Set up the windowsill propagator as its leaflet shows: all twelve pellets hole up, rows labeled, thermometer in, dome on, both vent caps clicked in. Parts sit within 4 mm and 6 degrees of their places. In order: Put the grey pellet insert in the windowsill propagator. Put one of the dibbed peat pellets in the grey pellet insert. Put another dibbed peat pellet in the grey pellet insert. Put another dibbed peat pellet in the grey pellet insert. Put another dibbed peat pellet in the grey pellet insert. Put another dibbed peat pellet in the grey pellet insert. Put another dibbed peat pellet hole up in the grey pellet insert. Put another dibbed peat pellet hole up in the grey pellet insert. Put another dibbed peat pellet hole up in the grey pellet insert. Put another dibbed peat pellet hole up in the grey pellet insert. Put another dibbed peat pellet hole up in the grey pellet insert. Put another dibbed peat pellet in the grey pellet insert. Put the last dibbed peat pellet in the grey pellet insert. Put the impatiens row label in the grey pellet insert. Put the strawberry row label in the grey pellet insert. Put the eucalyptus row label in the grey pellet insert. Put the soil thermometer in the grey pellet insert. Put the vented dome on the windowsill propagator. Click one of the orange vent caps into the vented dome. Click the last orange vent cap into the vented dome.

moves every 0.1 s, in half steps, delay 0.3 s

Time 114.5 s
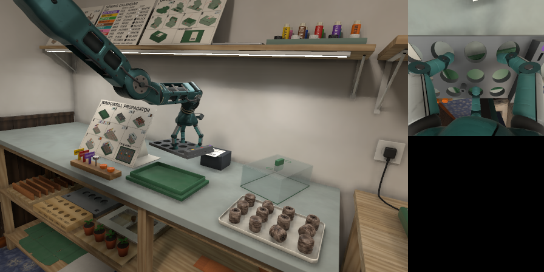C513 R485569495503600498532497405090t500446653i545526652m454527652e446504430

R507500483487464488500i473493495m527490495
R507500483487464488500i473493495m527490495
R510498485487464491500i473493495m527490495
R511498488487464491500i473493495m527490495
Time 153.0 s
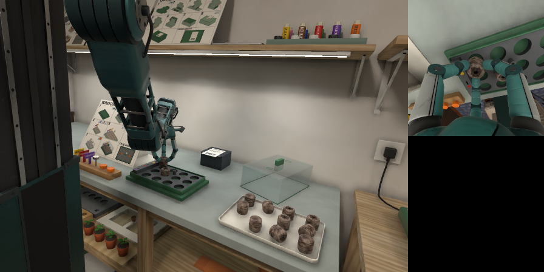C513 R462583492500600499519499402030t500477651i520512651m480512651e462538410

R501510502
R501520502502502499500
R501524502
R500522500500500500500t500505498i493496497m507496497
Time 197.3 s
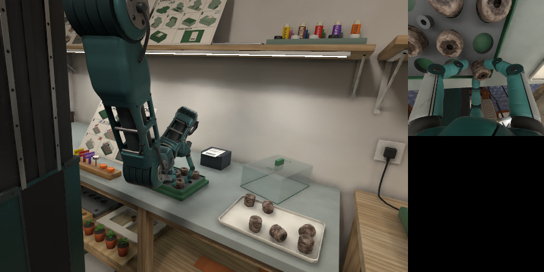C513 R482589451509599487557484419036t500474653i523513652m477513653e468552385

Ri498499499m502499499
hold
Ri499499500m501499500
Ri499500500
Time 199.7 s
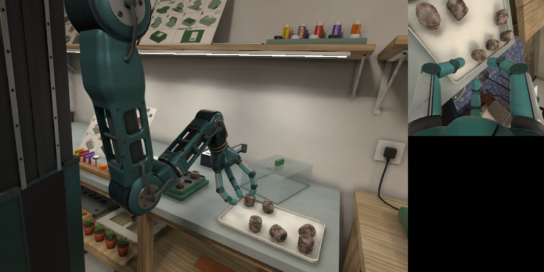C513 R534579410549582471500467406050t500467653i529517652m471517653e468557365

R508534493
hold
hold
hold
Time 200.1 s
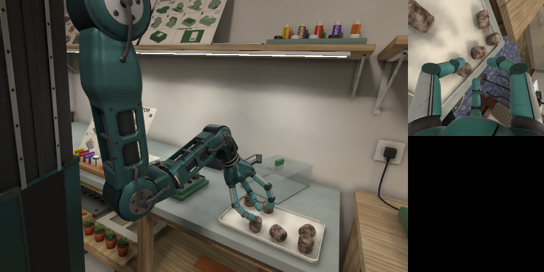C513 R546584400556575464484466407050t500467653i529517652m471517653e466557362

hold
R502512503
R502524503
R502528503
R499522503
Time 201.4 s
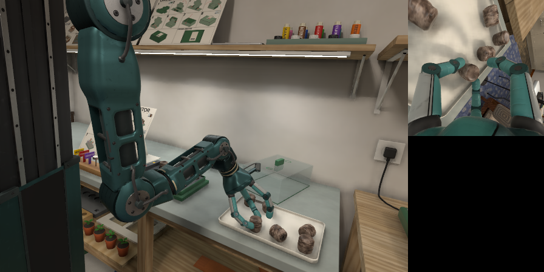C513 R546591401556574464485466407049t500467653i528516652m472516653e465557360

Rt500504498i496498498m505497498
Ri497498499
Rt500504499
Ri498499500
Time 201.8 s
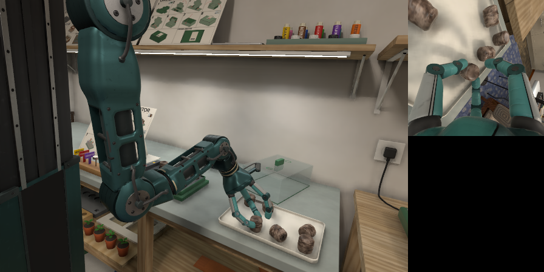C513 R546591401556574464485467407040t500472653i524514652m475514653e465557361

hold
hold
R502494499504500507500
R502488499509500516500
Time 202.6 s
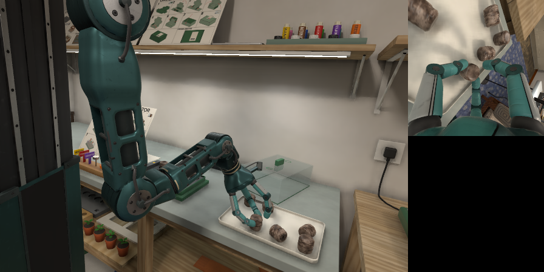C513 R546590401553578466486469406036t500473652i520512651m476514652e466557361

R503504512522500534500
R502504511522500534500
R502504511522500534500
R502506511520500535500
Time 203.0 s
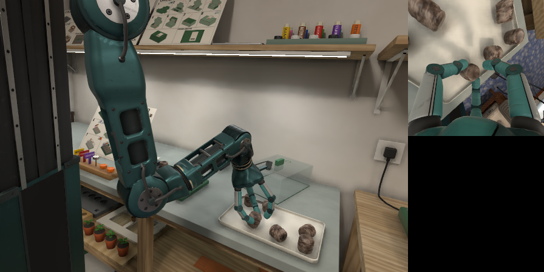C513 R546590403535591478492480402036t500473652i520512651m476514652e473556364

R502506511519500533500
R502506511520500530500
R506510506516500523500
R512512500512500516500
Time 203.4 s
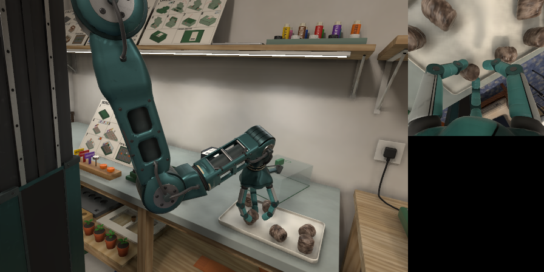C513 R546591405511599493495493400036t500473652i520512651m476514652e482554366

R517518493
R520522486t500503499
R513520490t500501500m501499500
Rt500499500m499500500
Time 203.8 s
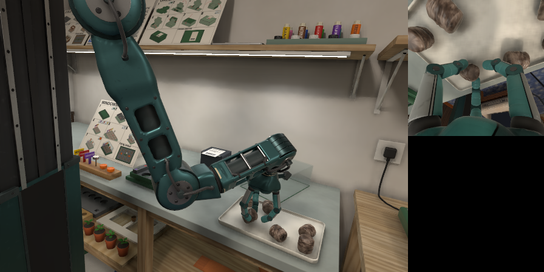C513 R546593407495600503496503400036t500473652i520512651m476514652e489552366

R502500499t500498500i501501500m499501500
Rt500498500i502501500m498501500
hold
hold
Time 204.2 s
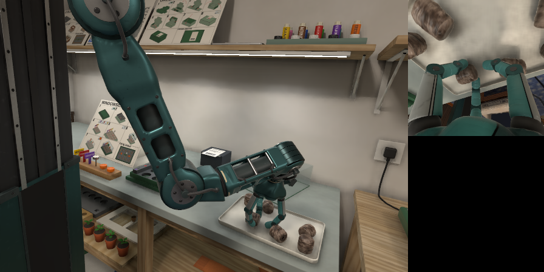C513 R549596405493600505496505400036t500473652i520512651m475514652e491551365

Ri502501500m501499500
hold
hold
hold
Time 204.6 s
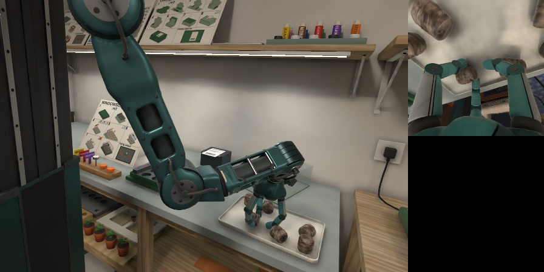C513 R549596405493600505496504400040t500471652i522513651m474515652e491551365

hold
R498498501497500495500t500498500i502501500m498501500
R495498503490500487500
R491496505485500478500t500498500
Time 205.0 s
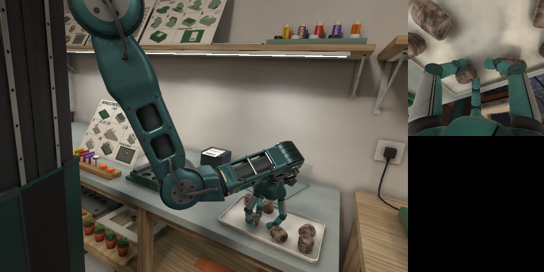C513 R549596405493600505496504400040t500471652i523513651m475515652e491551365

R490496506482500473500i502501501
R491494508480500470500t500499500i502501501
R492496507480500470500
R491496505479500468500
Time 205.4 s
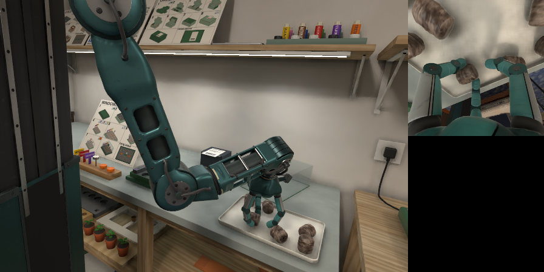C513 R549595406504600497496498400044t500469652i525514651m473516652e487552366

R490496506479500468500i501501501
R488496507481500467500
R490498506481500467500
R490500506479500468500
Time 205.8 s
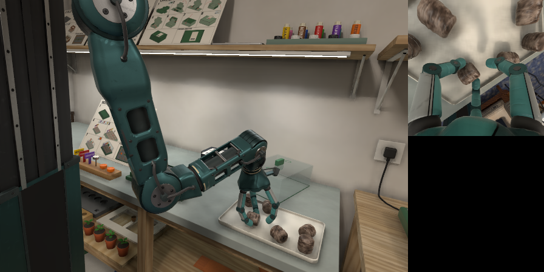C513 R548594406526595483493484401046t500468653i527515652m473516652e478555366

R490500506479500468500
R490500506480500470500
R490500506480500470500
R491502508479500468500
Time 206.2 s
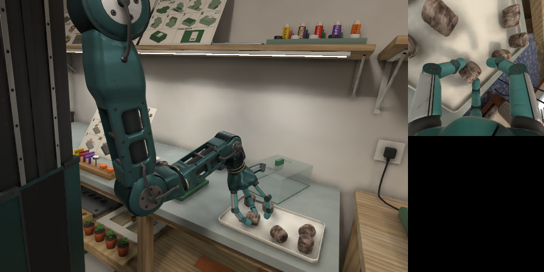C513 R546593407546583470488472405047t500468653i528516653m473516652e470556365

R490502506479500468500
R490502506480500470500
R491502505482498473500
R494502506488498479500
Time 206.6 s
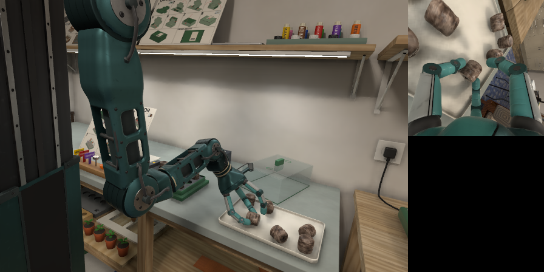C513 R544593408563566459481462410047t500468653i528516653m473516652e466557364

R495502503492500486500
R498500501496500493500
R500500500
hold
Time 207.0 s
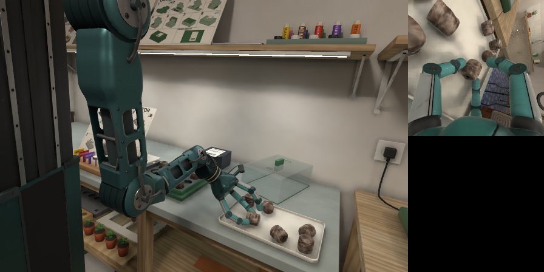C513 R543593409574549453474457414047t500468653i528516653m473516652e464557363

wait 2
R499500498500494500500
R496500498500490500500
R496500498500488500500
R497498499500488500500
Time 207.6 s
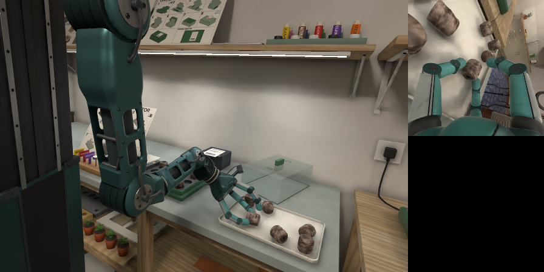C513 R543593409575547453474456414047t500468653i528516653m473516652e464557364

hold
hold
R500500500
Rt500505500i495497500m504498500
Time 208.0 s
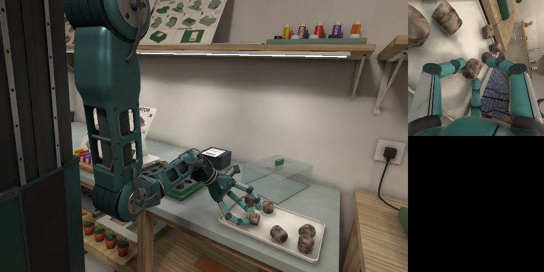C513 R542593409578547458480456413047t500468653i528516653m473516652e462558360

hold
Rt500505500m504498500
Rt500503499i496498498m504498499
Ri496498498m504498498
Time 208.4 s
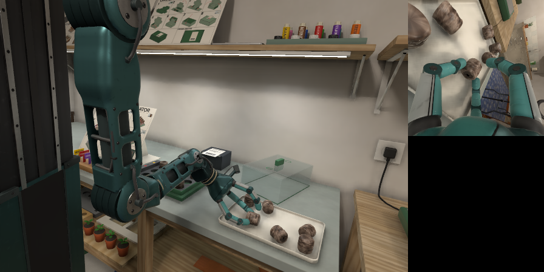C513 R542593409578547459481456412045t500469653i527516653m473515652e462558360

Rt500504498i496498498m506497498
Rt500504499
Ri498499500
R500500500
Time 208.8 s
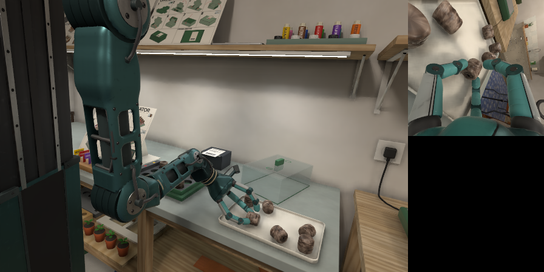C513 R542593409578547459481456412036t500473652i521512651m476514652e462558360

R497490506501498502500
R488470519504498507500
R474456538510496513500
R454454561516492523500
R442460572517488529500
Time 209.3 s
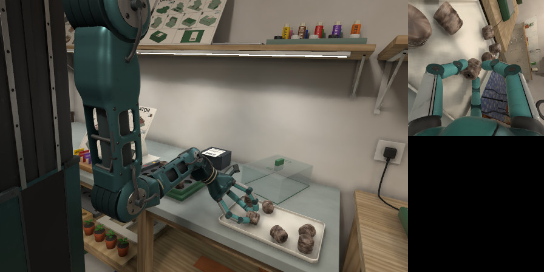C513 R542592410578548460482456412034t500473652i518511651m477514652e462558360

R438466577516484532500
R437474575514482531500
R435478572514480531500
R434478570514480531500
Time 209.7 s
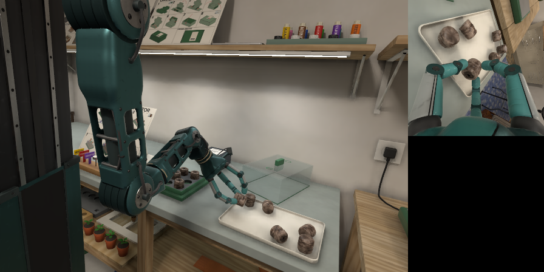C513 R532583423571564471495464407034t500473652i518511651m477514652e463557364

R435480567512478532500
R432480567510478533500
R430480566507478533500
R429480564506480534500
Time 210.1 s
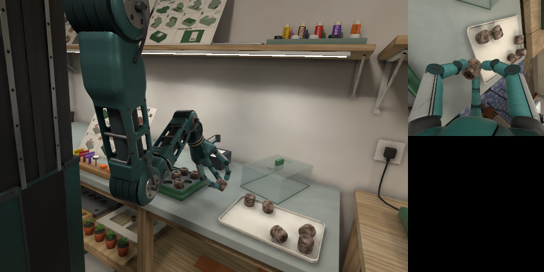C513 R518579438558580487515474405034t500473652i518511651m477514652e466556372

R426480564504480535500
R423480563502480536500
R422482561501480534500
R419486560499480535500
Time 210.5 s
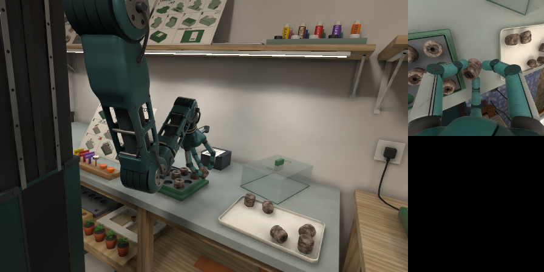C513 R503575452539592499535484408034t500473652i518511651m477514652e468553381

R415490561498482536500
R409498559499488538500
R407508558499494538500
R410524552498500536500
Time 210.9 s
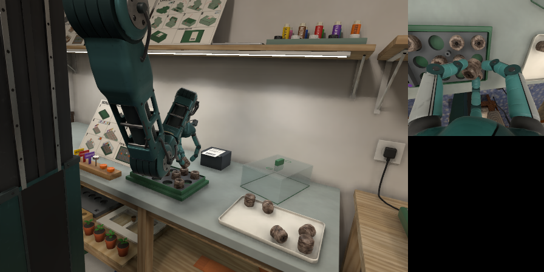C513 R486572465515599503550494414034t500473652i518511651m477514652e470549392

R418542545496504533500
R434552533496506525500
R457552522500504516500
R478540510501504509500
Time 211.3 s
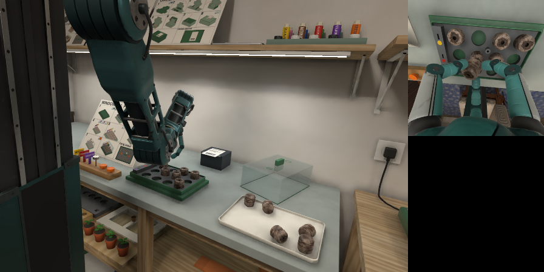C513 R466575476490599500553506416034t500473652i518511651m477514652e469544401

R492520502
hold
hold
R502500499502500499500
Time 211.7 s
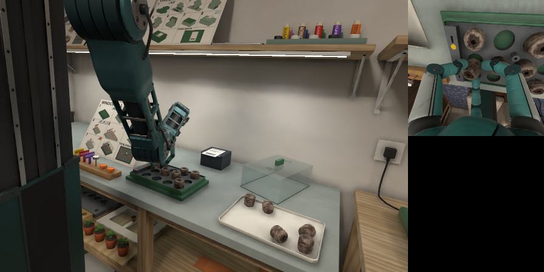C513 R457584481479598499550509414034t500473652i518511651m477513652e467543402

hold
hold
R500500500
hold
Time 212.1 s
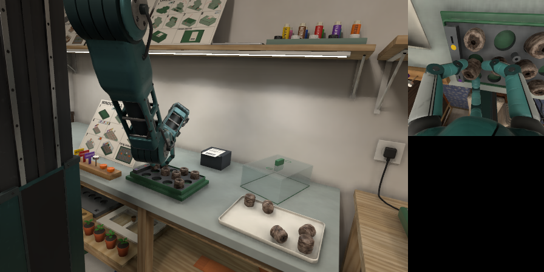C513 R457584481479598500550510414034t500473652i518511651m477513652e467543402

R498506501
R499518503
R501524502
R504522502500500496500
R507516500501500490500m504497499
R507508500502500487500
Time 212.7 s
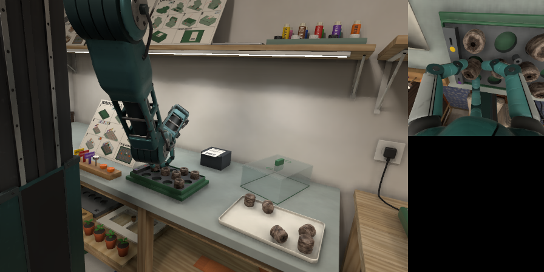C513 R457587481480598500550510414034t500473652i518511651m477513652e467544402

R506506499500500488500t500502499m502498499
Rt500499500m500500499
Ri501501500m499500500
Rt500498500i502501500m499501500
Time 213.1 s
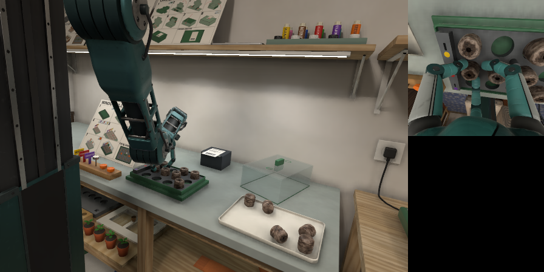C513 R459589481486599500551507414033t500473652i518511651m477514652e466544401

Rt500498500i503502500m498501500
Rt500497500m498501500
Rt500498500
Rt500499500i504502501
Ri504502501
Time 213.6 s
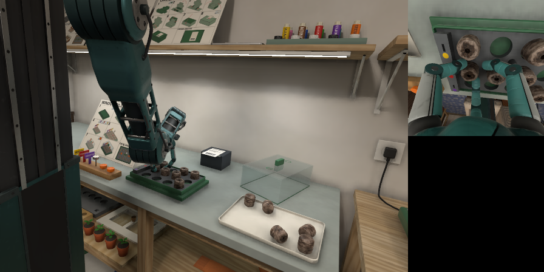C513 R459590481488599500551506414038t500471652i520512651m475515652e466544401

Ri504502501
hold
hold
R504474495t500497500i504502500m498501500
R512450489
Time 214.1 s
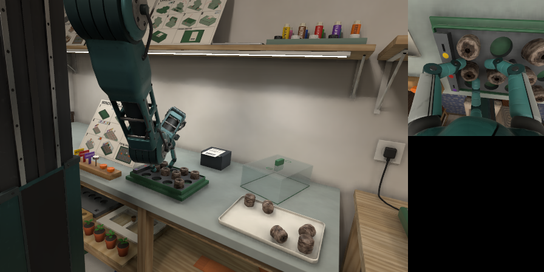C513 R459590481488599500551506414043t500469652i525514652m474515652e466544401

R537446467502498499500t500498500m498501500
R561458446499498498500
R578474432
R583484427498500497500
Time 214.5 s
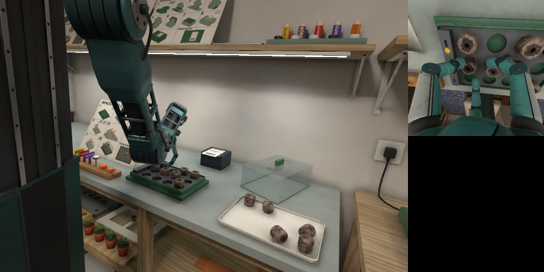C513 R461583480488599500551506414049t500467652i528516652m472516652e466544401

R583496427
R583502427498502497500
R583506427498504497500
R583506427498504497500
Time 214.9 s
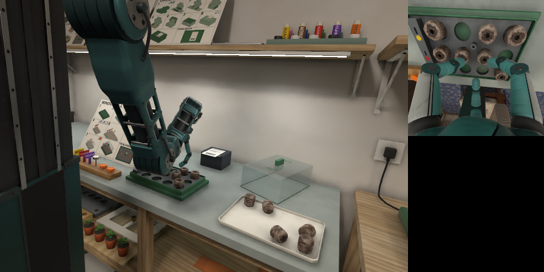C513 R477578466490599500552506415050t500467652i529517652m471516652e472547394

R583508427498506497500
R583510427498506497500
R581508428500508496500
R581508428500508496500
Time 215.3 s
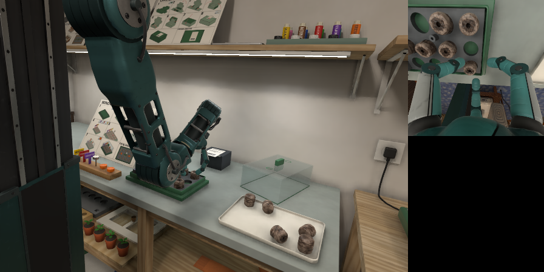C513 R494579451492600500550504413050t500467652i529517652m471516652e476551385

R581508428498510497500
R581510428498510497500
R583510427498510497500
R583510427498510497500
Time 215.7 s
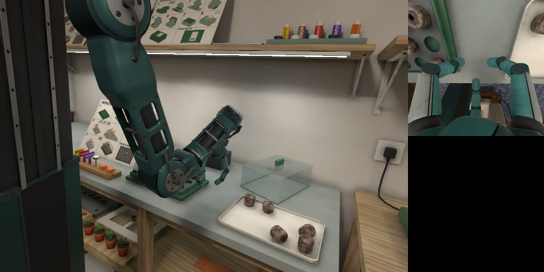C513 R511581436494600501545504411050t500467652i529517652m471516652e480552377

R582508430498510497500
R582508430498510497500
R582508430498510497500
R581510428498510497500
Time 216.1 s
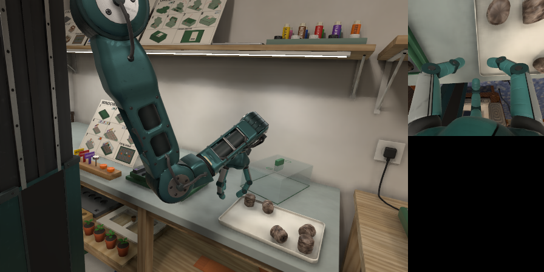C513 R528583421496600501538502408050t500467652i529517652m471516652e485552372

R581510428500508496500
R577510433498506497500
R565510444498504497500
R548510456
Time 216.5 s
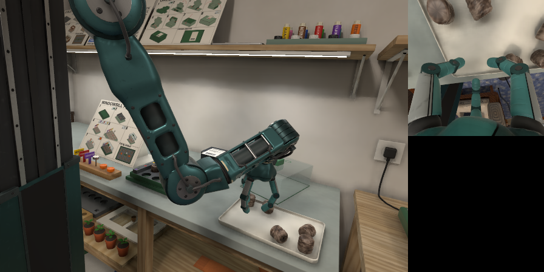C513 R545585406498600501531501405050t500467652i529517652m471516652e492550368

R525506476499502498500
hold
R500500500
hold
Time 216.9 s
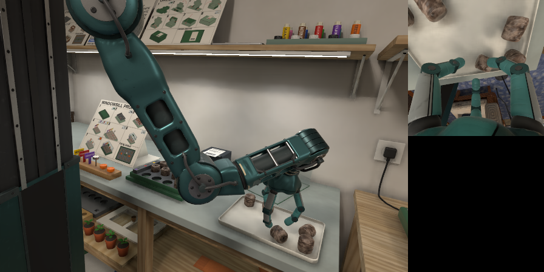C513 R557587395499600500529500404050t500467652i529517652m471516652e500547364

hold
R502514499500492500500
R502528499500486500500
R502538499499486498500
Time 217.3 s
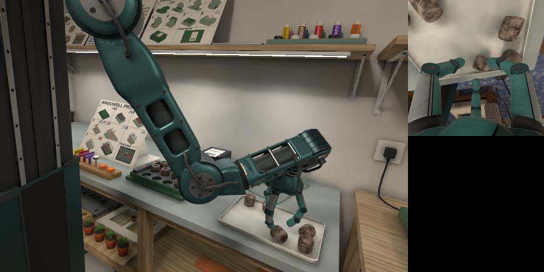C513 R557587395499600500528500404050t500467652i529517652m471516652e501547364

R502538499501492497500
R500526500
hold
hold
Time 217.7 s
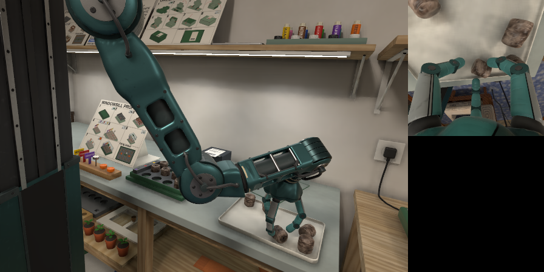C513 R558593394500600500536500407050t500467652i529517652m471516652e501546364

Rt500503500i498499500m502499500
R500500500t500505500i497498500m504498500
Rt500505500
Rt500505500i497498500m504498500
Ri497498500m503498500
